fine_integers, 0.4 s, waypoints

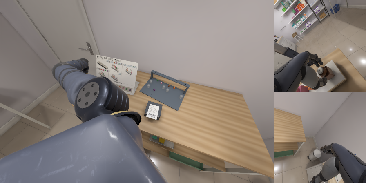R 352 -436 526, 0 0 -100, 100 0 0, 96, tips 15 -12 123, 21 106 124, 4 106 125, -13 107 122, -28 104 102. L -73 733 115, 0 0 -100, 69 73 1, 41, tips 15 -19 125, 24 -74 125, 6 -75 125, -10 -41 66, -21 -39 60. Base. Head 63 51. Camera 86 69 724, 29 56 -77, 89 -46 0
35190,-43630,52560,-22202,-22215,0,9600,1492,-1204,12306,2112,10565,12424,394,10633,12532,-1255,10669,12163,-2816,10436,10223,-7305,73307,11467,11623,29155,74,4075,1513,-1870,12459,2364,-7419,12505,595,-7471,12524,-1003,-4057,6575,-2112,-3917,5974,0,0,0,10936,8856

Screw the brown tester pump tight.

35150,-43709,52537,-22205,-22214,-5,9600,1492,-1200,12307,2112,10562,12425,393,10631,12533,-1256,10666,12164,-2816,10434,10224,-7281,73247,11540,8439,30225,-47,4070,1502,-1881,12459,2363,-7415,12507,596,-7476,12521,-1009,-4063,6528,-2078,-3918,5972,6,17,1,10915,8854
